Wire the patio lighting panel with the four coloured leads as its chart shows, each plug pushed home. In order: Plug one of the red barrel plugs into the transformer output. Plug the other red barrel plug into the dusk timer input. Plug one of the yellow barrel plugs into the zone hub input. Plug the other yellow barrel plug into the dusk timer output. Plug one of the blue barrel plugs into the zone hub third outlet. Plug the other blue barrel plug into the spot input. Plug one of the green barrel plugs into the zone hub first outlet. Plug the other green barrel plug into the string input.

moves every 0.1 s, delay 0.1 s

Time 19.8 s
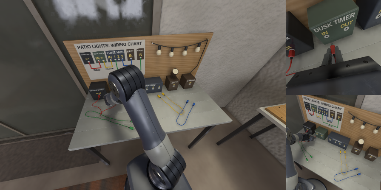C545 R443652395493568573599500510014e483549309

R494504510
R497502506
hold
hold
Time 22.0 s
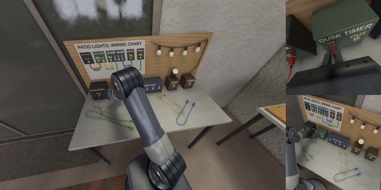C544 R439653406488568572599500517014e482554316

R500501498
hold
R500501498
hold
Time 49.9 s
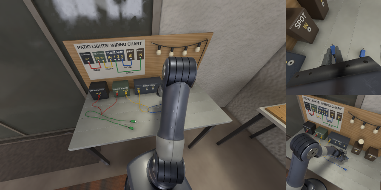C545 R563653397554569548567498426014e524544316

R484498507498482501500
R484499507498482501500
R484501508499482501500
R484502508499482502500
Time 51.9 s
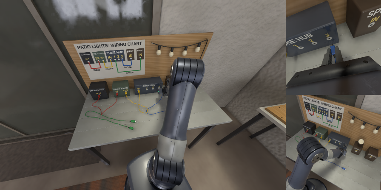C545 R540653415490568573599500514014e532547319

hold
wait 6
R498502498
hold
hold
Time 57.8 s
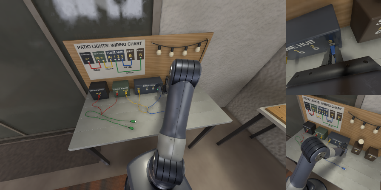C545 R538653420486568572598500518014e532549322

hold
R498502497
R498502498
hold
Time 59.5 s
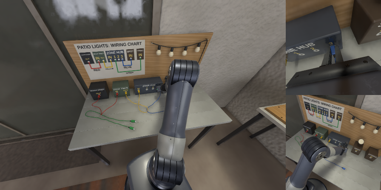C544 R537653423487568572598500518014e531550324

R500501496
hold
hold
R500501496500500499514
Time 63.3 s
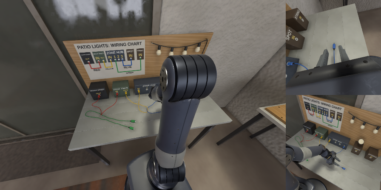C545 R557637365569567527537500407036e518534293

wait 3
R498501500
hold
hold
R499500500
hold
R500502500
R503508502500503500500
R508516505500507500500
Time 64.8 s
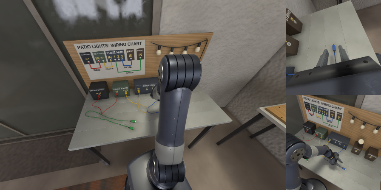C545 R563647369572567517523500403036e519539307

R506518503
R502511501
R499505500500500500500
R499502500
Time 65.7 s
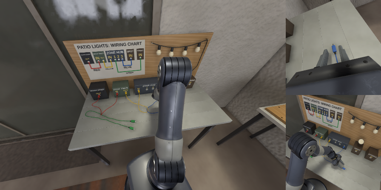C545 R566655371573567510514500401036e521545317

R512527502
R508519501
R503510499
hold
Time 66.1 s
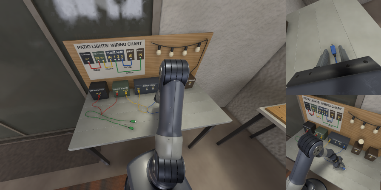C545 R571665372573567510514500401036e523551325

hold
R499500499500500500464
hold
hold
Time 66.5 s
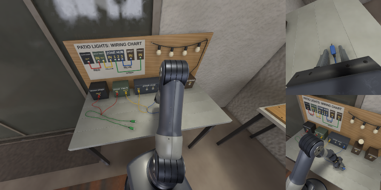C545 R571666372573567510514500401033e524551326

hold
R499501499
hold
hold
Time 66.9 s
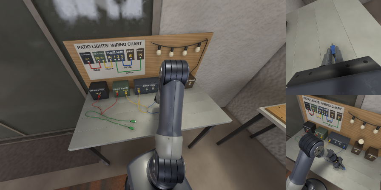C545 R571666372573567510514500401014e524551326

hold
R500490502501498500500
R501479506501495500500
R502476510500489501500
R502481514499484501500
R502486516499481500500
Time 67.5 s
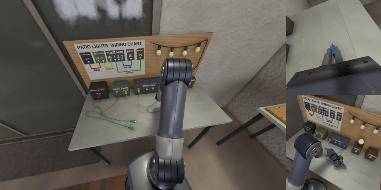C545 R572659375571568517523500403014e524547320

R503490517499481500500
R502493517499481501500
R502494518499481501500
R502496518499481501500
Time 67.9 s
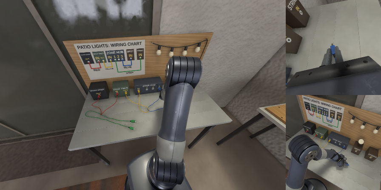C545 R573654382563569534549499413014e527543314

R502497519499481501500
R503498519499481501500
R502499518499481501500
R501500517499481501500
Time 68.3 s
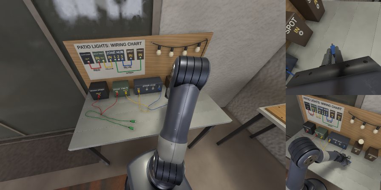C545 R575652391550571549572498430014e531542312

R501501517500481501500
R501503517501481501500
R501503518502481501500
R501501518503481501500
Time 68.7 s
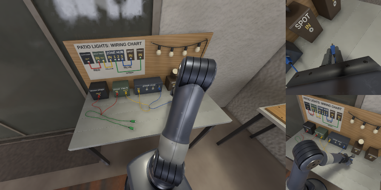C545 R575652399533572561589499453014e536543312

R501500518504481501500
R500500518504481500500
R500500518504481499500
R499501517503481498500
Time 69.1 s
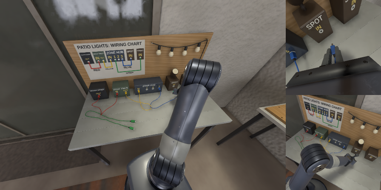C545 R576652408513569571598502481014e542546315

R499501516503482498500
R499502517502484499500
R499503517500486499500
R498503514499491500500
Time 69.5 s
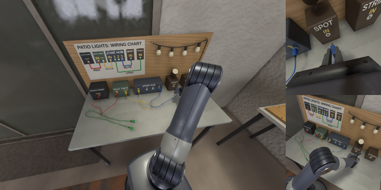C545 R576652416495567574600500507014e548551319

R498502511
R498502506500499500500
hold
hold
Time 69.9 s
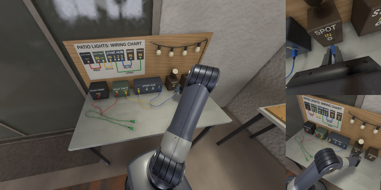C545 R576653421489568573599500516014e550555322

hold
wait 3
R498500504500499500500
R496500509500497500500
R496501510
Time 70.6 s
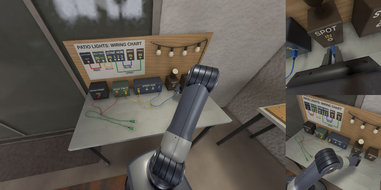C545 R576653422488568572599500517014e550555323

R497500508
R498499507
R498500508
R498501509
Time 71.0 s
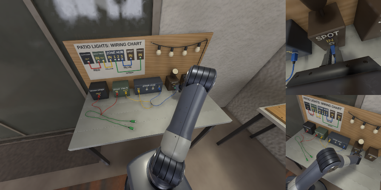C545 R575653426486568572598500518014e550557325

R499500510
R499500509
hold
R500500501
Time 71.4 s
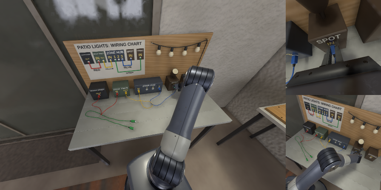C544 R574653429486568572598500519014e550559327

R501500497
hold
R501500497
hold
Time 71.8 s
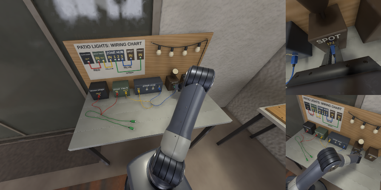C545 R574653428486568572598500519014e550558326

hold
R501500497500501500515
R501500497500501500514
hold
hold
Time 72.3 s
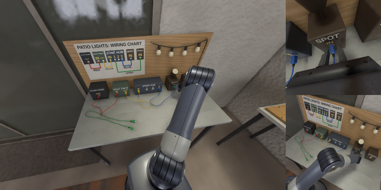C545 R575653428486568572598501518028e550558326

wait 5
R499500498
hold
hold
hold
R500489493503503499508
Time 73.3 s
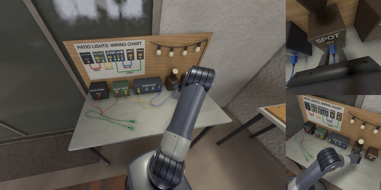C545 R575653428487568572598500518028e550558326

R500478486505506499500
R490476477504511501500
R478483472502515503500
R468490470500518504500
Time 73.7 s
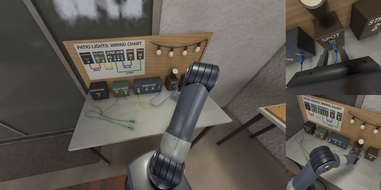C545 R572645421495564577600500506036e546551320

R468498472498517504500
R476502480497512502500
R484503487498507501500
R488503491498504500500
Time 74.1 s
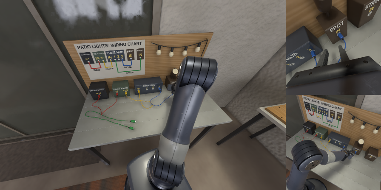C545 R561643411509566575599504484036e535543311

R490503491499503499500
R490503491499503499500
R490503491499503499500
R489503491499504499500
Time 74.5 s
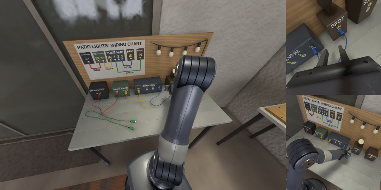C545 R558643408513567573598503479036e532541309

R489504491499504499500
R488506490498503500500
R486506487498505499500
R484502487498507499500
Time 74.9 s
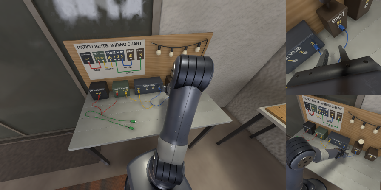C545 R553644405518569570596502474036e529540307

R482500487499507499500
R482501486499507498500
R480503484499508498500
R473504479499512500500
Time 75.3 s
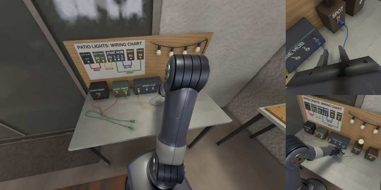C545 R546643400527569567593499463036e524538304

R466504474500516501500
R462503471500519501500
R462503472500519501500
R463504472500519501500
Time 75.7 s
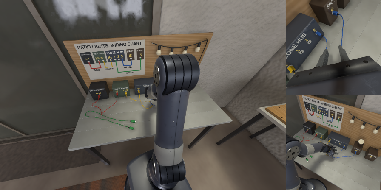C545 R532643389542570558581500442036e516537301

R463504472501519501500
R463504473501519501500
R462504473500519501500
R462505472499519501500
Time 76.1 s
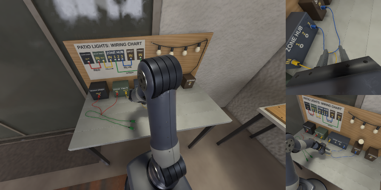C545 R516644377556569545562501421036e505538301

R462505472499519501500
R462506473500519501500
R463506473500519501500
R462507472499520501500
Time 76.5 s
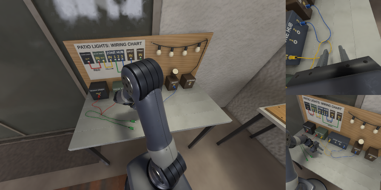C545 R501646365566570528538502407036e495541303

R461508472499520501500
R461509472499519501500
R461511472499518502500
R464515475499516501500
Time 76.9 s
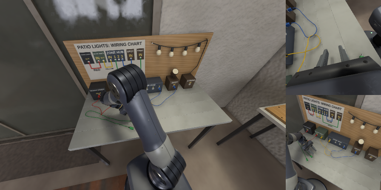C545 R484649352571570508510501401036e484547305

R470517480499513501500
R481515488499509501500
R490511494499506500500
R496506497
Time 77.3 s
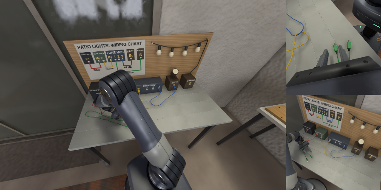C545 R474654345571571495493500400036e475553308

hold
hold
R499501500
hold
hold
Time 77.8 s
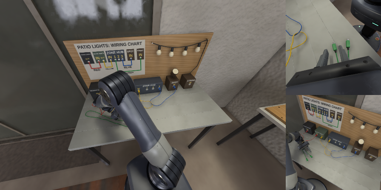C545 R473655345571571494492500400036e474554309

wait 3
R500501500
hold
hold
R500503499
R506514498
